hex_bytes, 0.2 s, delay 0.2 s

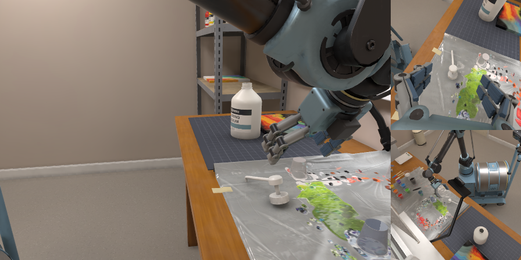R 197 202 501, -18 79 59, 96 1 29, 110. Camera 353, -1 30 95, 100 2 0

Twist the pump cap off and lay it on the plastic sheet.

8217FC7A5800800800000
